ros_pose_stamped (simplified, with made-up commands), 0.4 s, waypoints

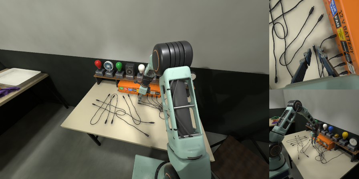R 536 204 888, 2 16 -99, 99 -10 0, 26. Base. Camera 1 151 1512, 72 14 -68, 19 -98 0
pose: {position: {x: 0.5356, y: 0.2042, z: 0.8876}, orientation: {x: -0.739, y: -0.668, z: -0.061, w: 0.055}}
gripper: {position: 0.0257}
base: {forward: 0.0000, left: 0.0000, turn_left: 0.000}

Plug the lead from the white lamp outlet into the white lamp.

pose: {position: {x: 0.5340, y: 0.2012, z: 0.8417}, orientation: {x: -0.745, y: -0.661, z: -0.063, w: 0.059}}
gripper: {position: 0.0227}
base: {forward: 0.0001, left: 0.0000, turn_left: 0.000}
